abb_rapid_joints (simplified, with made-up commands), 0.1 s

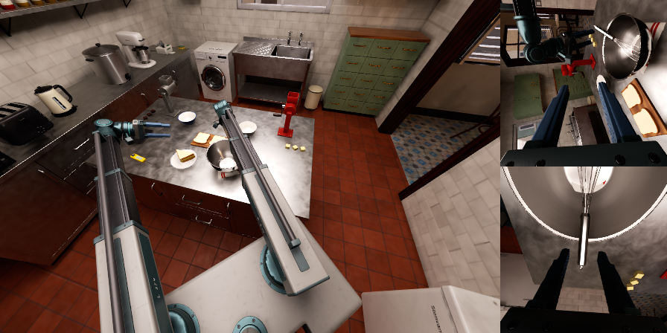R joints 9 145 145 -15 -101 124, 680 -333 218, -23 -23 -95, 71 -70 0, 42. L joints 4 191 191 71 -101 0, 800 -5 366, -14 -94 -32, -2 33 -94, 44. Torso joints 855. Camera 29 -38 900, 54 -31 -78, -49 -87 0
T_ROB_R: MoveAbsJ [9.0,144.9,145.2,-15.4,-100.8,124.0], v10, fine, tool0;
T_ROB_R: g_MoveTo 42.2;
T_ROB_L: MoveAbsJ [3.5,190.7,190.8,70.7,-101.1,-0.1], v10, fine, tool0;
T_ROB_L: g_MoveTo 43.9;
Set_torso [855.4];

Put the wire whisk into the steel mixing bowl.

Stop;
